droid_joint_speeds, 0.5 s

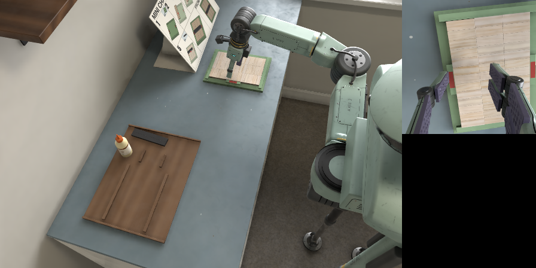R joints 95 101 -87 84 -81 84 -4, 619 -470 65, 17 -6 -98, -11 -99 4, 62. Torso joints 586. Base. Camera 383 414 1031, 23 -49 -84, -95 -30 -8

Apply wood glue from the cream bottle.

[0.15, 0.05, 0.08, 0.96, -0.44, -0.39, 1.20, 0.49, 0.001, 0.000, 0.000, 0.000]
